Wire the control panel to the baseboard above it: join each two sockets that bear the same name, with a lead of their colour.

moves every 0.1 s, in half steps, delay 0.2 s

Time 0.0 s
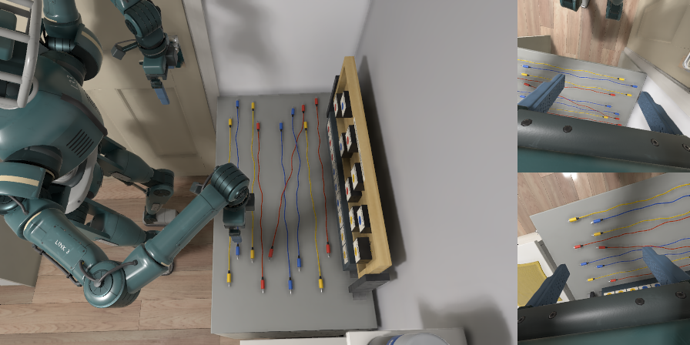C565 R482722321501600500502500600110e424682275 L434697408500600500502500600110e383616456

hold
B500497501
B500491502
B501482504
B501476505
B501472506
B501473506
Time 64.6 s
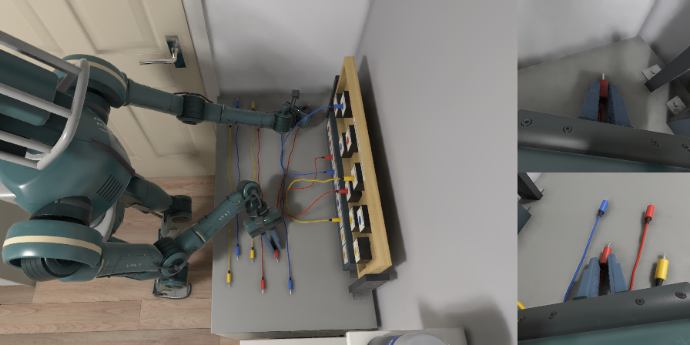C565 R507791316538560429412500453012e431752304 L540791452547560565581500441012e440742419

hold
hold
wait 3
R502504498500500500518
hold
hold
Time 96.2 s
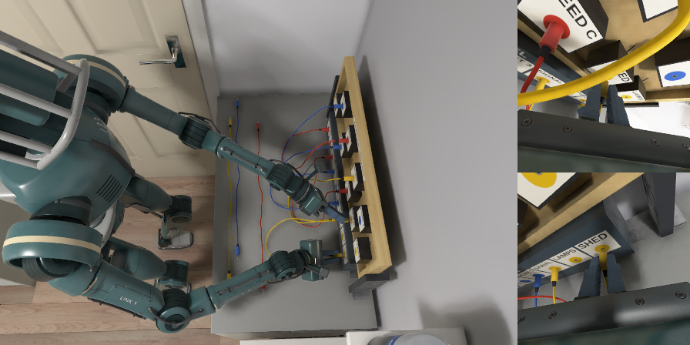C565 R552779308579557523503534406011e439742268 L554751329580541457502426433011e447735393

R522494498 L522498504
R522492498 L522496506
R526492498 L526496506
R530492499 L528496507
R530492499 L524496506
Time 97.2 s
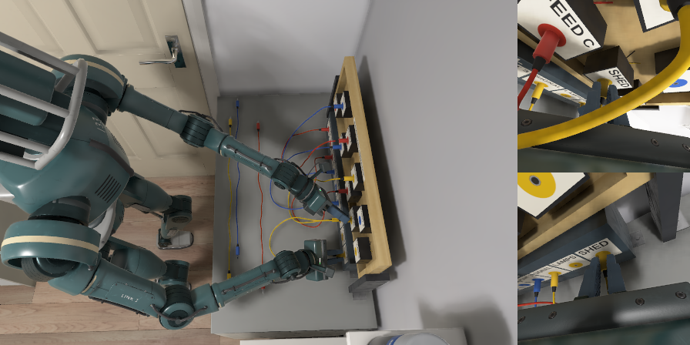C565 R555779308578559523502534406011e443739270 L556751329579542456502426433011e449731392

R502496500 L502500504
R498498500 L498500502
hold
hold
R498498500500500500514 L498500502500500500514
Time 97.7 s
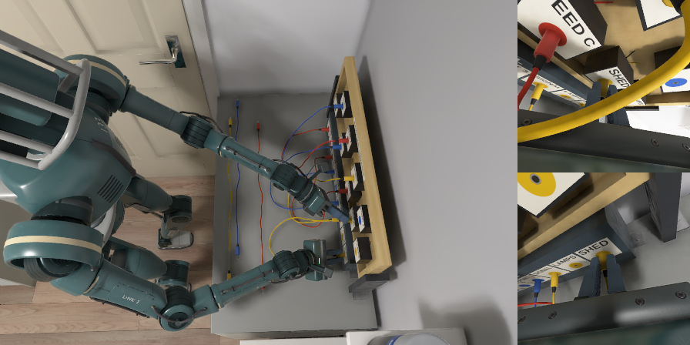C565 R555779308579557522502534406011e442741269 L557751329580541457501426433011e448733393

hold
hold
hold
R498500500 L498500500
R482494498 L482496504e486522504
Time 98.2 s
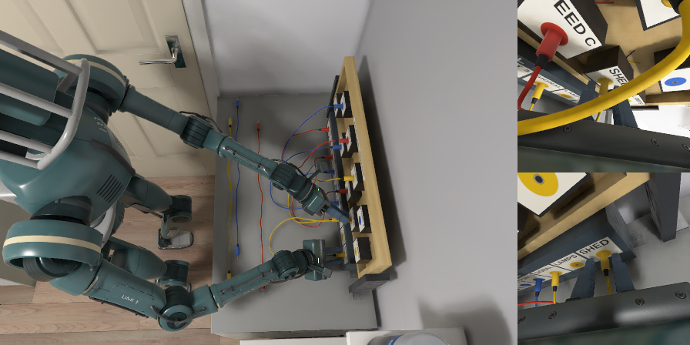C565 R555779308579557522503534406025e441741269 L556751329580540457501426433025e448733393

R460488493 L462492509
R432488493 L434490511
R418488494 L420490508
R444494497 L444494503
R482498500e490494480 L480498500
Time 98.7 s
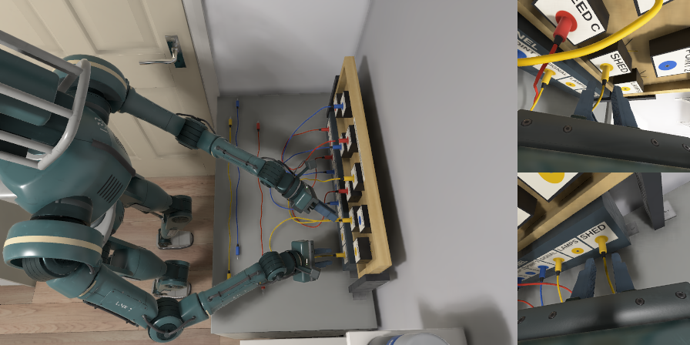C565 R544777307579557522502534406025e435744263 L545750331580541457501426433025e442741396

R498502500500500500516e508484480 L498502500500500502509
R468500499498504500500e480504482 L470502503502496502500
R424500497496508502500e444526483 L424498509504492502500
R398498496494518504500 L398500518510486506500
R396500496490528506500 L397502530514478510500
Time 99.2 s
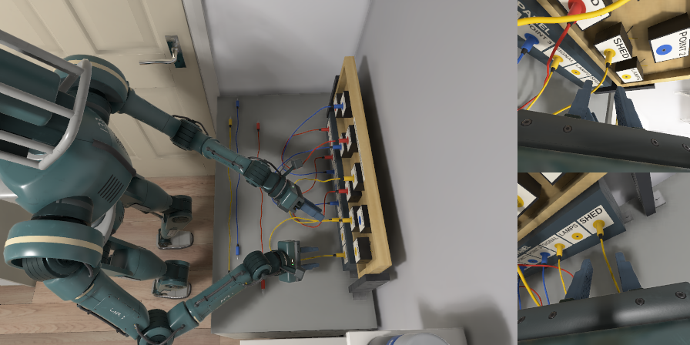C565 R534776307580557520500533406040e428746256 L536749331581542459504426432034e437747399

R400502496486534506500 L413510550516474512500e442536497
R400502494484536506500 L425520571518472512500e446530505
R398502494486536506500 L436528589520470512500e454524517
R398504492486536506500 L444532597520470514500e458520523
R398508490486538508500 L448536603520470514500
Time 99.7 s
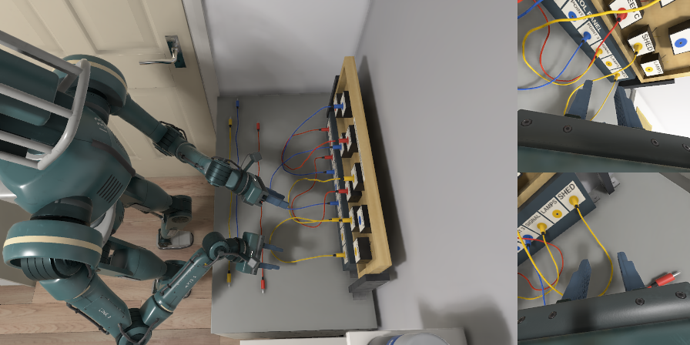C565 R506776305579561492473522406041e411755258 L511752345583554483525437426034e420758400

R398508490486538508500 L448536603520470514500
R398508490484536508500 L446534603520470514500
R398510488484536508500e451518541 L446534603520470514500
R408516490486534506500e445518547 L444534603522470514500
R420522492488530506500e449514541 L444534603522470514500
